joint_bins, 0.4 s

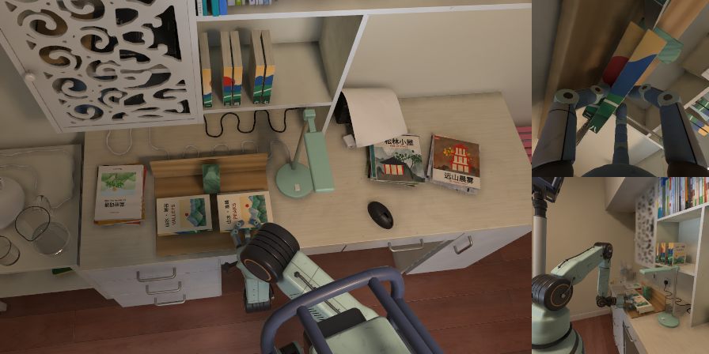R joints -34 57 124 48 -84 3, 477 139 65, 93 -25 -26, 25 -6 97, 27, tips 0 -24 145, 16 12 144, -16 11 145. Torso joints 254. Base. Camera 33 375 1457, 38 -23 -90, -37 -92 8

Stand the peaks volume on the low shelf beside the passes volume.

122 128 132 133 125 132 2 128 125 130 132 130 132 123 131 131 128 128 128 128
